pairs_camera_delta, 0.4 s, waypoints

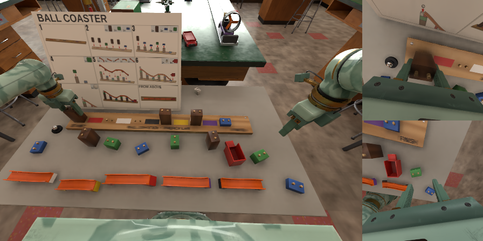R 347 26 432, 1 60 80, 92 -32 23, 50. L -490 -37 625, 0 59 81, 100 3 -2, 50. Base. Head 1 54. Camera 1320, 0 -59 -81

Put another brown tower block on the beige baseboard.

R: position x=+0 y=+0 z=+0 rotation rx=+0.3 ry=-0.5 rz=-0.3 | L: position x=+1 y=+2 z=+3 rotation rx=+0.6 ry=+0.0 rz=+0.0 grip=+14 | base forward=+0 left=+0 turn_left=+0.0
